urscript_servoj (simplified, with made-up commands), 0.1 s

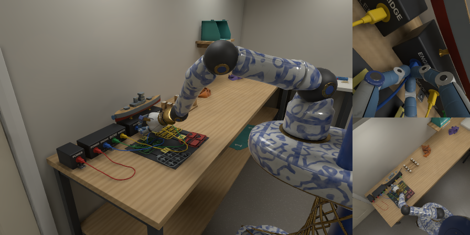R joints -46 69 -38 100 6 -32 100, 712 129 41, 86 0 -51, 25 -87 43, 5, tips 0 -11 147, 7 4 146, -12 5 146. Torso joints 578. Base. Camera 50 826 514, 50 -76 -41, -83 -55 0
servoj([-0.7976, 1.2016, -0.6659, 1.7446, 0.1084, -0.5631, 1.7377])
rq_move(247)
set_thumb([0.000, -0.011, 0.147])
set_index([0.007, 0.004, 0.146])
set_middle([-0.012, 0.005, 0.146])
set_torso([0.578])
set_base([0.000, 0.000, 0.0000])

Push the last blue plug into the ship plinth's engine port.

servoj([-0.7792, 1.2171, -0.6676, 1.7022, 0.1093, -0.5487, 1.7379])
rq_move(255)
set_thumb([0.000, -0.002, 0.144])
set_index([0.000, 0.000, 0.142])
set_middle([-0.003, 0.001, 0.143])
set_base([0.000, 0.000, -0.0001])
